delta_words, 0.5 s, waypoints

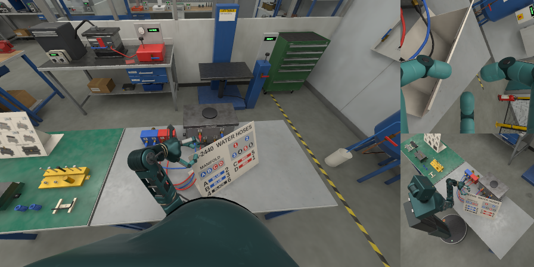R -11 499 313, 86 43 28, 47 -44 -76, 38, tips 0 -30 138, 23 13 135, -23 13 135. Base. Camera 800, 0 78 63, 100 0 0

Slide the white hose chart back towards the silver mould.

R left 42 down 62 near 41 tipnear 4 cw 1 tipleft 2 open 6t500499499i504502501m496502501 B500500500
